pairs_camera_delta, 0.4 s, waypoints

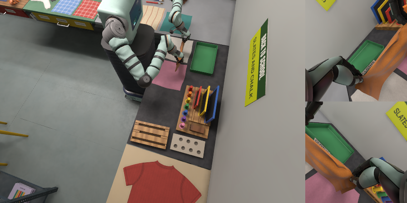R 189 -298 1058, 5 36 93, 95 28 -16, 0, tips 15 37 102, 17 50 105, 4 45 105. L 249 -471 1121, 6 35 93, -95 -27 16, 0, tips 14 -33 105, 18 -41 105, 3 -38 103. Base. Camera 1049, -6 -35 -93

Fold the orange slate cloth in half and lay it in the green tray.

R: position x=-2 y=+4 z=-1 rotation rx=+0.3 ry=+0.1 rz=+0.0 thumb thumb_x=+3 thumb_y=+30 thumb_z=-19 index index_x=-1 index_y=-24 index_z=-12 middle middle_x=+0 middle_y=-14 middle_z=-8 | L: position x=-2 y=+4 z=-2 rotation rx=+0.2 ry=+0.1 rz=+0.0 thumb thumb_x=+5 thumb_y=-39 thumb_z=-25 index index_x=-4 index_y=+27 index_z=-17 middle middle_x=+1 middle_y=+9 middle_z=-6 | base forward=+0 left=+0 turn_left=+0.0
